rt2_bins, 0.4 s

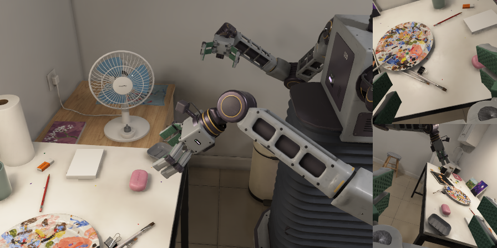R 493 -172 289, 10 99 -7, 98 -9 17, 112. L 619 396 257, 76 -1 -65, 2 -100 4, 112. Camera 487 1108 810, 9 -84 -54, -100 -10 0

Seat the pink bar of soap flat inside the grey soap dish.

0 128 128 128 128 128 128 0 128 123 129 128 128 126 0
